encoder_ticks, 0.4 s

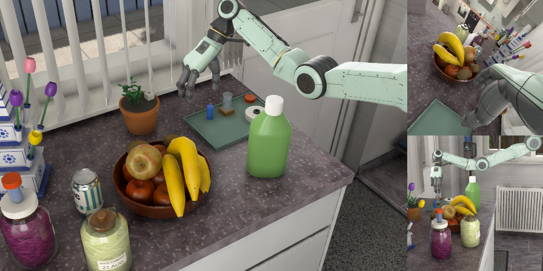R joints -14 61 47 39 -103 -75, 730 289 188, 0 1 -100, -17 98 1, 88, tips 20 2 149, 31 110 150, 8 110 150, -13 48 80. Torso joints 844. Base. Camera -345 861 993, 68 -37 -63, -46 -89 2
1892,2748,2588,2487,881,1191,88,20,2,149,31,110,150,8,110,150,-13,48,80,844,0,0,2048

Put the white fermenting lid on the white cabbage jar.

1976,2671,2666,2488,869,1181,88,20,2,149,31,110,150,8,110,150,-13,48,80,844,0,0,2048
